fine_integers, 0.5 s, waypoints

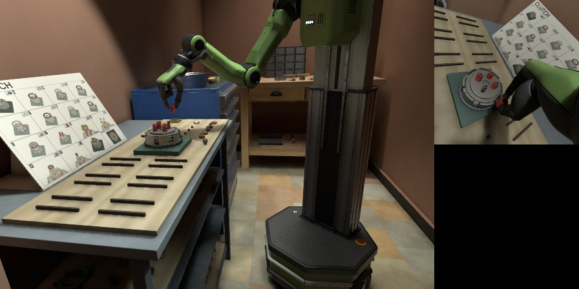R 638 -216 966, -1 0 -100, 98 -18 0, 4, tips 15 33 124, 16 59 125, 7 45 63, -10 44 55. Base. Camera 1108 610 1121, -59 -74 -31, -77 64 -5
63839,-21638,96610,-24154,-20062,81,401,1503,3314,12373,1598,5899,12528,682,4531,6260,-996,4354,5549,0,0,0

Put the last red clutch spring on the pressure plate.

67940,-18171,95411,-22982,-21411,79,0,1614,4240,12121,1744,4909,12212,676,4443,6300,-995,4362,5551,3,0,-2
